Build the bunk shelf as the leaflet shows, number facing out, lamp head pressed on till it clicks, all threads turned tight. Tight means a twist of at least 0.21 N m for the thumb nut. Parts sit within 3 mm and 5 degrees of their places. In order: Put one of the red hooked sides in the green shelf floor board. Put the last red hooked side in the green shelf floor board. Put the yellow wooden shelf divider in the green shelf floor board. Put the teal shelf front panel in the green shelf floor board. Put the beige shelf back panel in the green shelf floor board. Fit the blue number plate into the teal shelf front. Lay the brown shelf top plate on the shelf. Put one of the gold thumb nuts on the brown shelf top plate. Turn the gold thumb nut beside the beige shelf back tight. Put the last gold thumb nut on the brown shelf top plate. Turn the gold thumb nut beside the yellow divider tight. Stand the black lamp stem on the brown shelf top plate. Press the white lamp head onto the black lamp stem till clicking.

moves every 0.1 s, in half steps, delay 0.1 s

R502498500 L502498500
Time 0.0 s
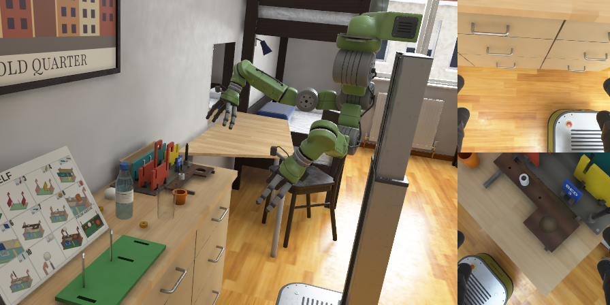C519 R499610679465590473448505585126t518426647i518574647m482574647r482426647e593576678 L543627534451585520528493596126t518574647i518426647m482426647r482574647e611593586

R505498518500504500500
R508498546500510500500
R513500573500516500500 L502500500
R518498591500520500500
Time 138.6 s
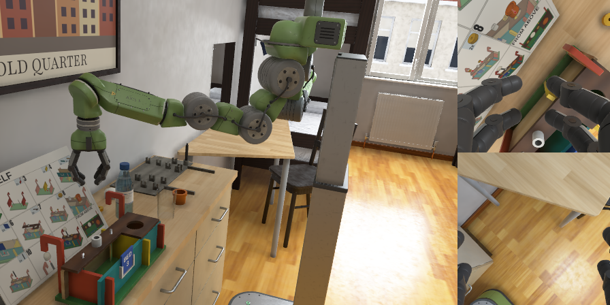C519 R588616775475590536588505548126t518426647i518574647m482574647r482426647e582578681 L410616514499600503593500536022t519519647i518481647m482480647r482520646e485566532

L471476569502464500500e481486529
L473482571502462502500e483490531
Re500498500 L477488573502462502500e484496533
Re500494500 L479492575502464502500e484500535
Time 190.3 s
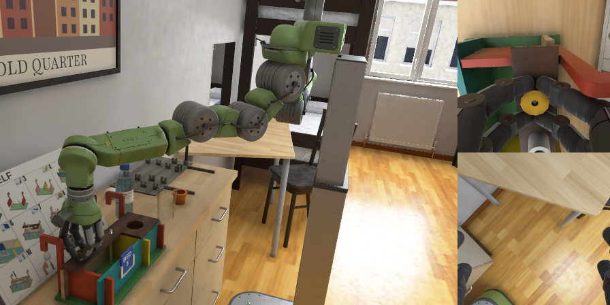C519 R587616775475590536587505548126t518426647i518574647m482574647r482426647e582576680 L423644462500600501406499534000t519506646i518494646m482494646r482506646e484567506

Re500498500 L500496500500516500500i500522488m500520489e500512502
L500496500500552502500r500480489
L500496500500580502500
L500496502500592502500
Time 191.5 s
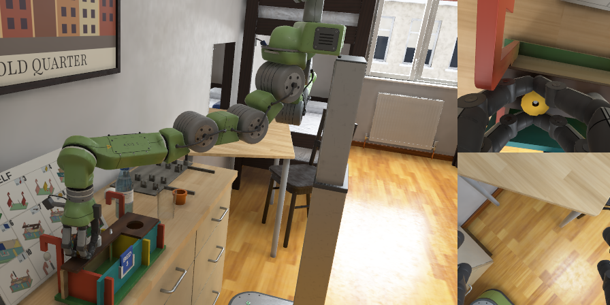C519 R587616775475590537588505548126t518426647i518574647m482574647r482426647e582576680 L423644461500600501513499599000t519505645i518494646m482495645r482505645e485574506

Lt499488494
Lt499492496i500516492m500514492r500486492
Lt499501500i500503498m500502498r500498498
Lt499509502i500493501m500493501r500508501
Lt499509501i500492500m500492501r500509501
Lt499509502i500493501
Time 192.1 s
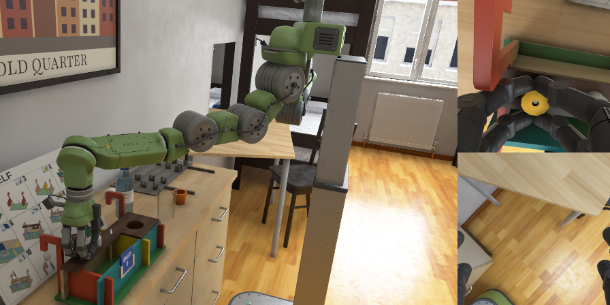C519 R587616775475590537588505548126t518426647i518574647m482574647r482426647e582576680 L423644461500600501514499599001t519508645i518491646m482491646r482508645e485574506

Lt499507501r500507502
Lt500502500r500503501
L502498500500496500500r500501500
L502498500500466500500t500499500r500499500
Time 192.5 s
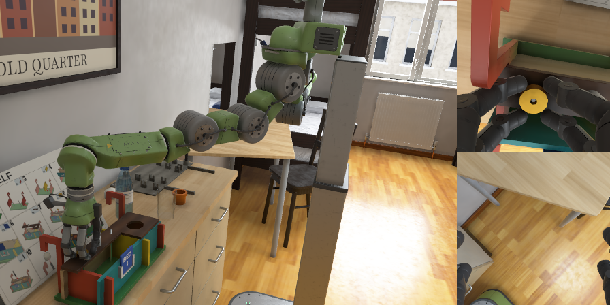C519 R588616775475590536588505548126t518426647i518574647m482574647r482426647e582576680 L423644462500600501513499599014t518516646i518486647m482486646r482515647e485574506

L502500500500430500500t500499500
L502500500500412500500
L502498500500408500500
L502498500500408500500
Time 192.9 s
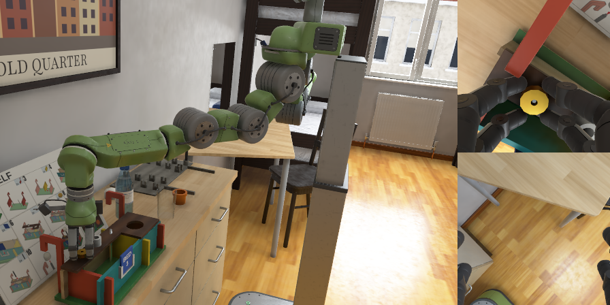C519 R588616775475590536587505548126t518426647i518574647m482574647r482426647e582576680 L423644462500600501464499593013t518515646i518486647m482486646r482514647e485571506

L502498500500408500500
L502498500500408498500
L502498500500412498500
L502498500500442500500
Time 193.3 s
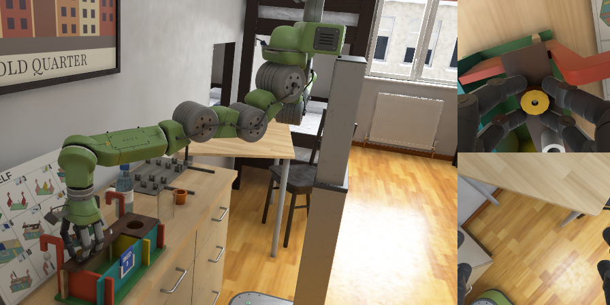C519 R588616775475590536587505548126t518426647i518574647m482574647r482426647e582576680 L423644462500600501410500543013t518515646i518485647m482486646r482514647e484566506

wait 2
L502498500500500500500
hold
Lt500498500i500503500m500502500r500498500
Lt500495500i500505500m500505500r500495500
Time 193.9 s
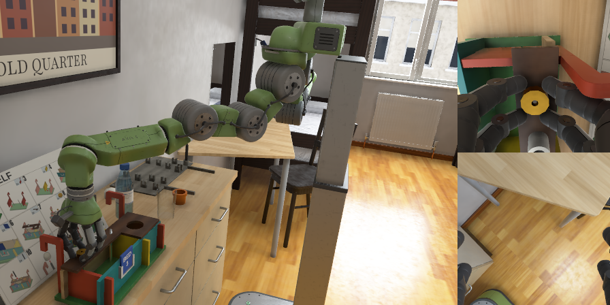C519 R588616775475590536587505548126t518426647i518574647m482574647r482426647e582576680 L423644462500600501406499534013t518515646i518486647m482486646r482514647e484566506

Li500505500r500495500
Lt500495500i500506500m500505500r500495500
Lt500495500i500506500m500505500r500494500
Lt500495500i500506500m500505500r500494500
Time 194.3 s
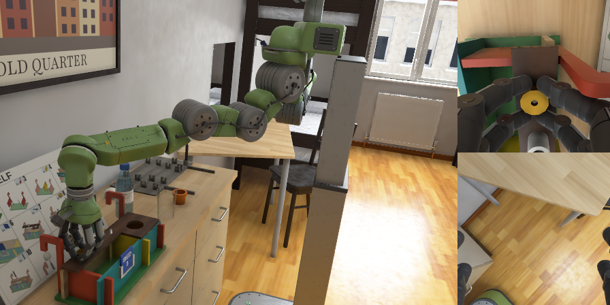C519 R588616775475590536588505548126t518426647i518574647m482574647r482426647e582576680 L423644462500600501406499534001t518509647i518492647m482492647r482509647e484566506

Lt500498499i500505498m500504499r500495498
Lt500492496i500512493m500512494r500487493
Lt500486492i500520488m500520488r500480488
Lt500485491i500520488m500521487r500479488
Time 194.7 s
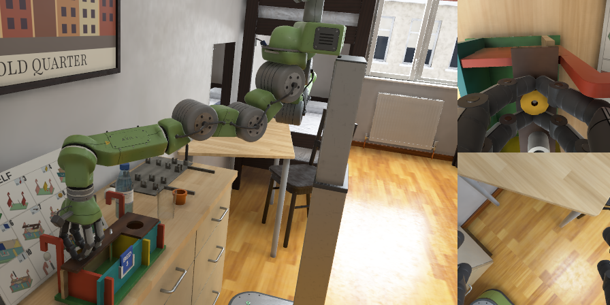C519 R587616775475590536588505548126t518426647i518574647m482574647r482426647e582576680 L423644462500600501406500534000t518507646i518496646m482494646r482506646e484566506

L502496500500502500500t500485492i500521488m500521488r500479488
L502496500500514500500
L502496500500532502500t499489495i500515492m500515492r500485492
L502496500500562502500t499492497i500512495m500512495r500488495
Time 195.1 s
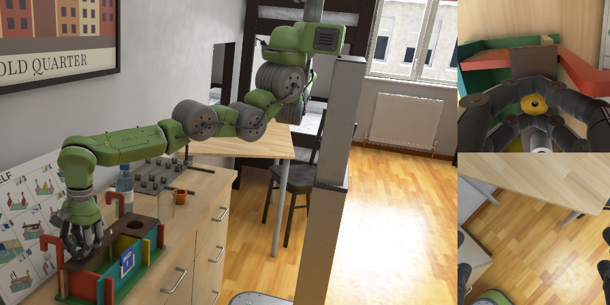C519 R587616775475590536587505548126t518426647i518574647m482574647r482426647e582576680 L423644462500600501410499544000t519505645i518498644m482497644r482503644e484567506

L502496500500592502500i500512494r500488494
L502496500500608502500t499491496i500513493m500512494r500487493
L502498500500610502500t499490495i500515492m500515492r500485492
L502498500500610500500t499488494i500518490m500518490r500482490
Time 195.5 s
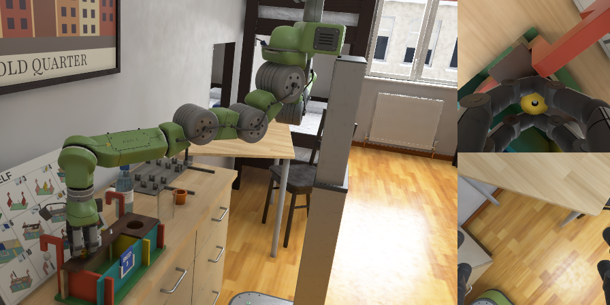C519 R587616775475590536587505548126t518426647i518574647m482574647r482426647e582576680 L423644462499600501463499593000t519504645i518498645m482497645r482503645e485570506

L502496502498606500500t499487493i500519489m500519489r500481489
L502498502500570502500
L504496502500528502500
Le502546502
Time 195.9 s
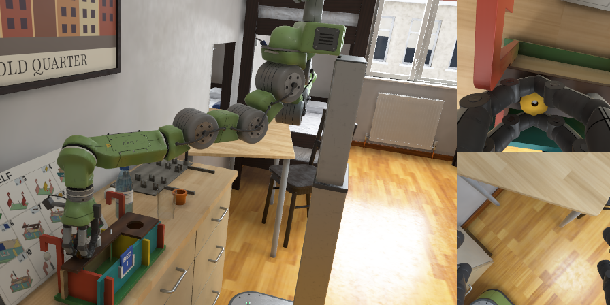C519 R587616775475590537587505548126t518426647i518574647m482574647r482426647e582576680 L423644462499600501514499599000t520503645i518498645m482497645r482503645e485572506

Li500520489e500544500
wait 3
Lt499492496i500514492m500513493r500486493
Lt499502499i500500498m500500498r500499498
Lt499510501i500490501m500490501r500510501
Lt499512502i500487502m500487502r500513502
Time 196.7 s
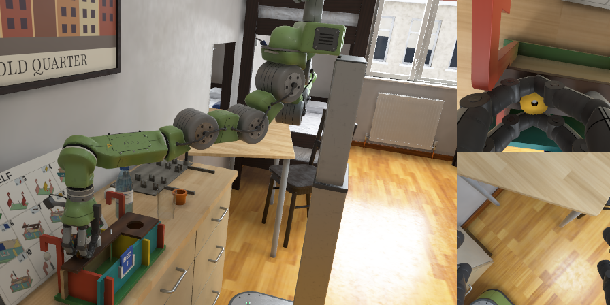C519 R587616775475590537588505548126t518426647i518574647m482574647r482426647e582576680 L423644462499600501514499599000t519505645i518496645m482496645r482504645e485572507

Lt499511502i500487502m500486503r500514503
Lt500505500i500490501m500492501
Lt500501500i500497500m500498500r500502500
L500500498500496500500t500498500i500501500m500501500r500499500
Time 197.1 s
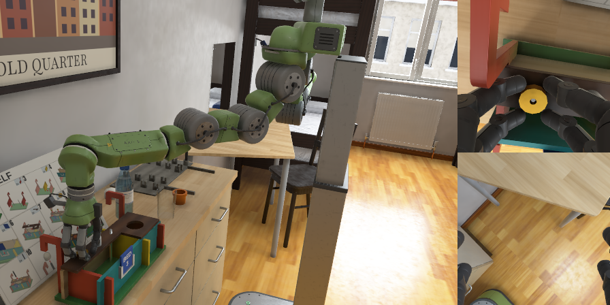C519 R588616775475590536588505548126t518426647i518574647m482574647r482426647e582576680 L423644462499600501514499599017t518517647i518484647m482483647r482517647e485572507

L500500498500466500500i500503500m500502500
L502500500500430500500m500502500r500498500
L502498500500412500500
L502496500500408500500
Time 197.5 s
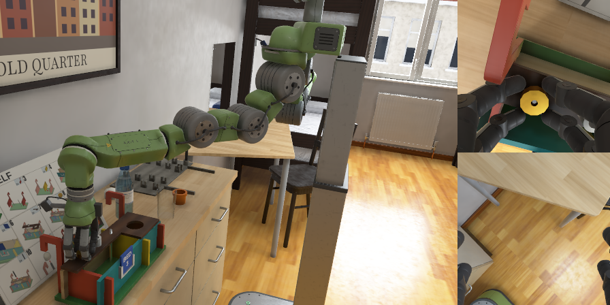C519 R587616775475590536587505548126t518426647i518574647m482574647r482426647e582576680 L423644462499600501489499599014t519515647i518485647m482485647r482516647e485571506

L502496500502408498500
L502498500502408498500
L502498500500408500500
L502500500500412500500
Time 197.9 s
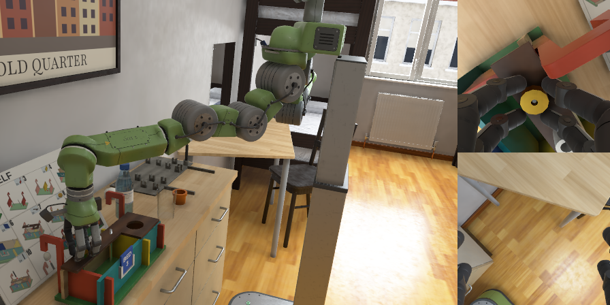C519 R588616775475590536587505548126t518426647i518574647m482574647r482426647e582576680 L423644462500600501423499564013t519515647i518485647m482485647r482515647e484566506

L502498500500442500500
L502498500500476500500
hold
hold
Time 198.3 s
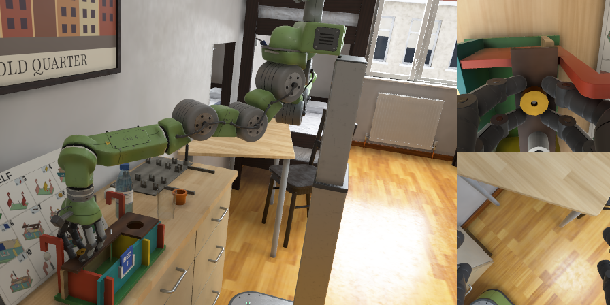C519 R588616775475590536587505548126t518426647i518574647m482574647r482426647e582576680 L423644462499600501406499534013t519515647i518485647m482485647r482515647e484566506

Lt500498500i500503500m500502500r500497500
Lt500495500i500505500m500505500r500495500
Lt500495500i500506500r500494500
Lt500495500i500506500m500505500r500494500
Lt500495500i500506500m500505500r500494500
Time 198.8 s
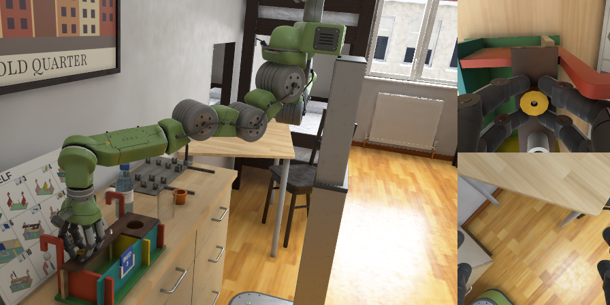C519 R588616775475590536587505548126t518426647i518574647m482574647r482426647e582576680 L423644462499600501406499534005t519510647i518489647m482489647r482511647e484566506

Lt500495500i500505500m500505500r500499500
Lt500499499i500502499m500502499r500497499
Lt500494497i500510495m500509496r500489495
Lt500489494i500518490m500517491r500481490
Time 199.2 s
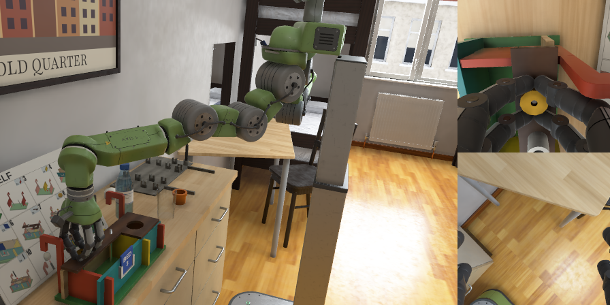C519 R588616775475590536587505548126t518426647i518574647m482574647r482426647e582576680 L423644462499600501406499534000t519507647i518493647m482492647r482508647e484566506

Lt500485492i500523487m500522488r500476487
L502496500500504500500t500485492i500523487
L502496500500534500500
L502496500500570502500i500520489
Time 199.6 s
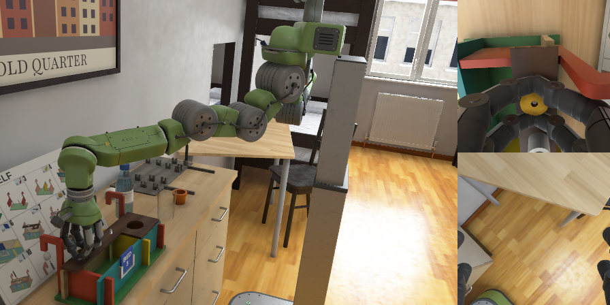C519 R587616775475590536587505548126t518426647i518574647m482574647r482426647e582576680 L423644462500600501407499537000t520503645i518497645m482498644r482504645e484566506

L502496500500588502500
L502496500498592502500
L502496500498592502500r500479488
L502496500500592500500
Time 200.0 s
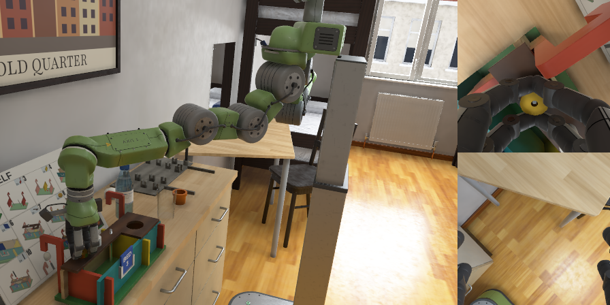C519 R587616775475590536588505548126t518426647i518574647m482574647r482426647e582576680 L423644462499600501455499589000t520502644i518496646m482498644r482504646e485570506

L502496500500592500500
L502496500500590502500
L502496500500558502500
L502496500500522500500
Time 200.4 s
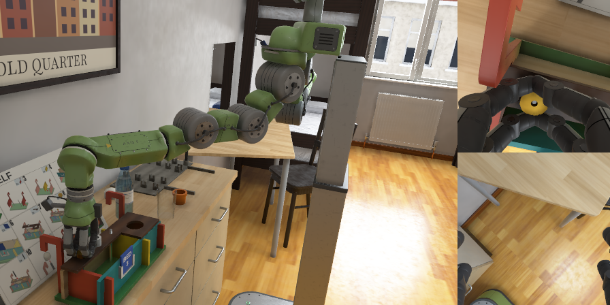C519 R587616775475590536587505548126t518426647i518574647m482574647r482426647e582576680 L423644462499600501512499599000t520502644i518496646m482498644r482504646e485572506

Lt499490495i500518490m500515492r500482490
Lt499493497i500514493m500511495r500486493
Le506546504
Lr500485493e506546504
L504494500i500515492
Lt499492496
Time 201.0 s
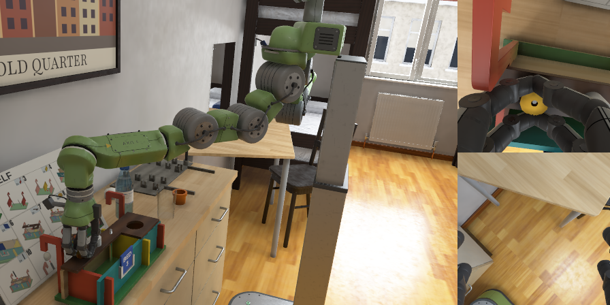C519 R587616775475590536588505548126t518426647i518574647m482574647r482426647e582576680 L423644462500600501513499599000t520502645i518496646m482498645r482504646e485572506

Li500516491m500513493r500483491
L502494502i500515492m500512494r500485492
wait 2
Lt499493497i500514493m500510495r500487493
Lt499500499i500505497m500502498r500495497
Lt499508501i500494500m500492501r500506500
Lt499512502i500489501m500488502r500511501
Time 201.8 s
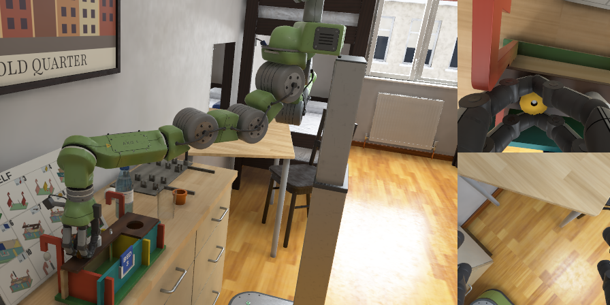C519 R587616775475590537587505548126t518426647i518574647m482574647r482426647e582576680 L423644462500600501513499599000t520503645i518496646m482497645r482504646e485572506

Lt499512502i500489501m500488502r500511501
Li500491501m500490502r500510501
Lt500502500i500497500m500497500r500504500
Lt500499500m500501500r500500499
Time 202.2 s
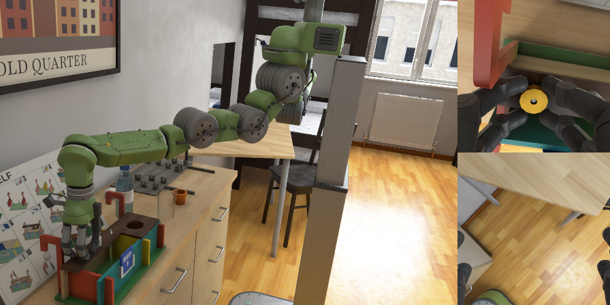C519 R588616775475590536588505548126t518426647i518574647m482574647r482426647e582576680 L423643462500600501513499599015t518516647i518485647m482484647r482516647e485571506

L502500500500484500500i500501500r500498500
L504500500500448500500
L504498500500420500500
L502498500500410500500
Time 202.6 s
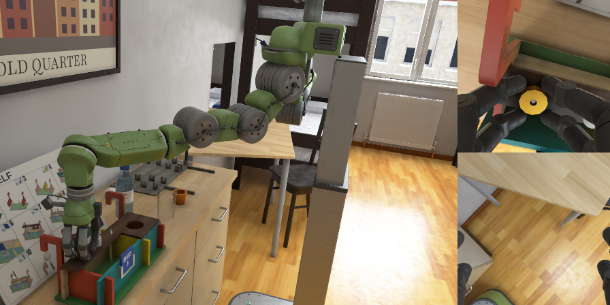C519 R587616775475590536588505548126t518426647i518574647m482574647r482426647e582576680 L423644462500600501496499600013t519515647i518485647m482485647r482515647e485571506

L502498500500408500500
L502498500500408498500
L502498500500408498500
L502498500500408500500
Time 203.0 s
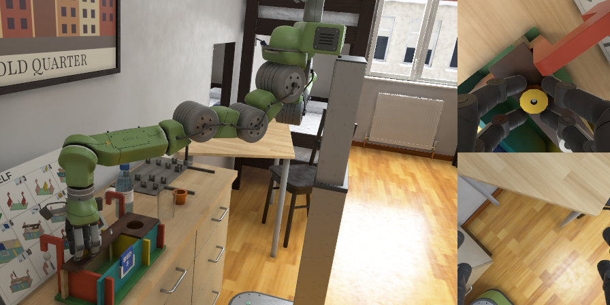C519 R588616775475590536587505548126t518426647i518574647m482574647r482426647e582576680 L423644462500600501429499570013t519514647i518485647m482486647r482514647e484566506

L502500500500426500500
L502498500500460500500
hold
hold
